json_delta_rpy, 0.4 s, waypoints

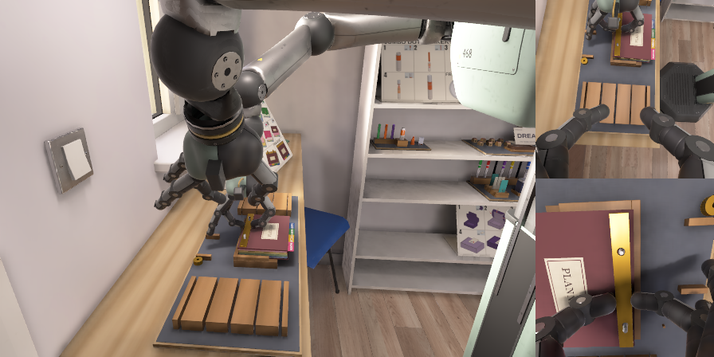R 569 -13 56, 0 8 -100, 100 3 0, 13, tips 0 -17 129, 23 82 142, 0 13 131, -23 83 143. L 549 225 252, -1 -55 -83, -100 2 0, 31, tips 0 25 145, 23 -102 129, 0 -24 147, -23 -103 129. Base. Camera 473 642 455, 7 -92 -38, -100 -7 0

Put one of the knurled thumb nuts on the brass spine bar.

{"right": {"position": {"x": -4.1, "y": -40.5, "z": 58.3}, "rotation": {"roll": 5.5, "pitch": 0.0, "yaw": 0.0}, "grip": 0.24, "thumb": {"thumb_x": 0.0, "thumb_y": -7.3, "thumb_z": 0.0}, "index": {"index_x": 0.0, "index_y": 16.7, "index_z": -10.9}, "middle": {"middle_x": 0.0, "middle_y": 10.0, "middle_z": 0.0}, "ring": {"ring_x": 0.0, "ring_y": 18.4, "ring_z": -11.9}}, "left": {"position": {"x": 68.1, "y": -87.7, "z": -95.4}, "rotation": {"roll": 18.8, "pitch": -1.0, "yaw": -5.5}, "thumb": {"thumb_x": 0.0, "thumb_y": 0.6, "thumb_z": 0.0}, "index": {"index_x": 0.0, "index_y": -0.3, "index_z": -0.3}, "middle": {"middle_x": 0.0, "middle_y": 0.0, "middle_z": -0.6}, "ring": {"ring_x": 0.0, "ring_y": 0.6, "ring_z": 0.8}}, "base": {"forward": 0.1, "left": 0.1, "turn_left": 0.0}}
